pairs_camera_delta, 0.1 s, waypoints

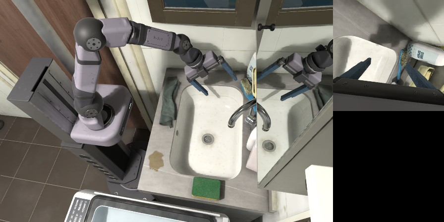R 226 -111 961, 65 45 61, 76 -41 -50, 128. Camera 1651, -15 -51 -85

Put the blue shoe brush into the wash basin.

position x=+50 y=+13 z=+15 rotation rx=+0.2 ry=+3.7 rz=-3.2
